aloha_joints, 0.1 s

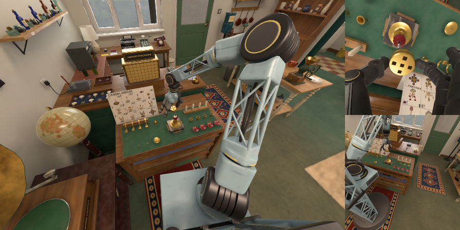R joints 31 36 52 111 -37 49 -77, 660 98 251, 3 2 -100, -47 88 0, 50, tips 0 -38 175, 30 95 176, 0 34 178, -30 103 173. Torso joints 537. Base. Head -8 49. Camera 17 192 910, 65 -9 -75, -14 -99 0
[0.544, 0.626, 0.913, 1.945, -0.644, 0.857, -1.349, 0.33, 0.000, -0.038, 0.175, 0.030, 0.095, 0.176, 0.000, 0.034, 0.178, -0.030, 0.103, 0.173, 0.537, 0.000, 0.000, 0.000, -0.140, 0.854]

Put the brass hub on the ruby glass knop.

[0.555, 0.619, 0.904, 1.954, -0.648, 0.843, -1.343, 0.23, 0.000, -0.023, 0.172, 0.030, 0.095, 0.176, 0.000, 0.012, 0.172, -0.030, 0.109, 0.170, 0.537, 0.000, 0.000, 0.000, -0.142, 0.854]
